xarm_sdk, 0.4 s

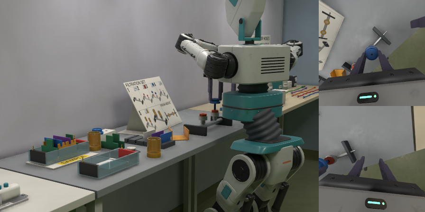R 419 -340 928, 0 0 -100, -18 -98 0, 56. L 406 -133 942, 1 0 -100, -38 -93 0, 46. Base. Camera -1289 1645 1281, 77 -62 -15, -63 -78 0
right.set_servo_cartesian([419.4, -340.0, 928.0, 179.9, 0.0, -10.1])
right.set_gripper_position(372)
left.set_servo_cartesian([405.5, -132.6, 942.3, -179.9, -0.3, -22.3])
left.set_gripper_position(305)
base.move(0.0, 0.0, 0.0)

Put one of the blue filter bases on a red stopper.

right.set_servo_cartesian([419.6, -339.8, 927.9, 179.9, -0.1, -10.1])
left.set_servo_cartesian([404.5, -133.3, 905.3, -180.0, -0.3, -22.3])
left.set_gripper_position(239)
base.move(0.1, 0.1, 0.0)
